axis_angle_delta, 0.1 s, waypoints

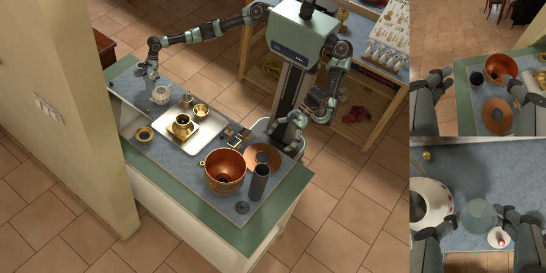R 536 -645 88, 26 0 -97, 0 -100 0, 50, tips 0 -34 145, 12 33 146, -12 33 146. L 664 280 436, 69 -18 -70, -25 -97 -1, 89, tips 0 54 146, 12 -52 147, -12 -52 147. Base. Camera 1602 605 1664, -48 -37 -80, -64 77 4

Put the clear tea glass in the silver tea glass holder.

right position: 0.0 0.0 7.0; rotation: -0.76 0.33 0.56 0.3; gripper: 3.5; thumb: 0.0 1.4 -0.3; index: 0.0 -1.1 -0.2; middle: 0.0 -1.1 -0.2
left position: 0.0 0.0 0.0; rotation: 0.34 -0.94 0.00 0.1; gripper: 8.9; thumb: 0.0 0.0 0.0; index: 0.0 0.0 0.1; middle: 0.0 0.0 0.1
base: 0.1 0.0 0.0
